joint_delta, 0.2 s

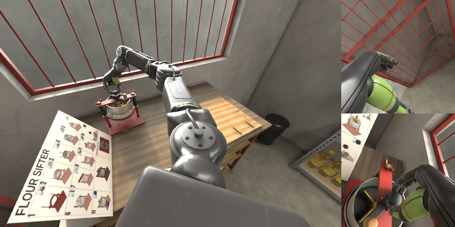R joints 87 65 -77 44 110 -72 -50, 543 -568 252, -1 1 -100, 91 42 0, 25, tips 15 26 125, 24 66 126, 6 67 125, -10 40 66, -21 39 59. L joints 82 76 -37 125 82 -107 51, 375 343 416, 1 0 -100, -98 -17 -1, 96, tips 15 12 123, 21 -106 124, 4 -106 125, -13 -107 122, -28 -104 102. Torso joints 465. Base. Head -72 42. Camera 48 -81 640, 23 -71 -67, -95 -31 0

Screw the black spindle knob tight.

R502476511446514465431495t500500499i500494500m500495500r500500500l500500500 L500501501501501500500500 E501500
